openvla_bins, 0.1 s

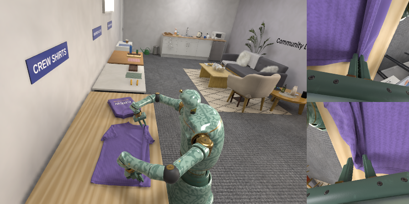R -88 212 1605, 35 82 46, -94 34 11, 25. L -77 500 1121, 43 78 45, 90 -41 -15, 3. Base. Camera 1781, 9 -88 -46

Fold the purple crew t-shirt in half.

126 124 124 126 124 135 71 128 128 128 128 128 128 5 128 128 128
